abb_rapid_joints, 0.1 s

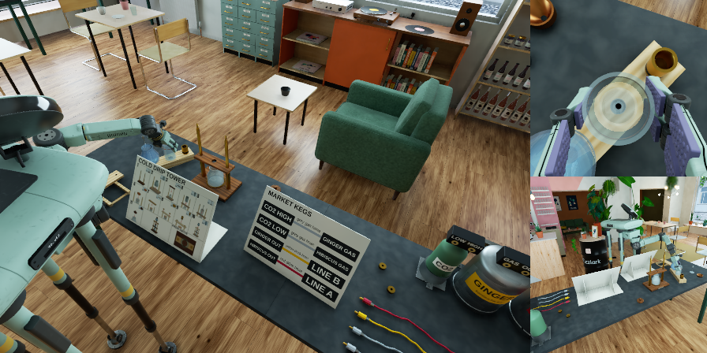R joints -56 102 91 111 105 69 -60, 814 0 110, 50 0 -86, 0 -100 0, 57. Torso joints 611. Base. Camera -277 -674 1073, 71 10 -69, 19 -98 5
MoveAbsJ [-55.8,102.2,90.6,110.7,104.9,68.6,-60.5], vmax, fine, tool0;
g_MoveTo 56.7;
Set_torso [611.4];
Set_base [0.0,0.0,0.0];

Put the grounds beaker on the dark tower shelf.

MoveAbsJ [-56.0,102.8,89.8,110.5,104.0,69.1,-60.1], vmax, fine, tool0;
g_MoveTo 47.6;
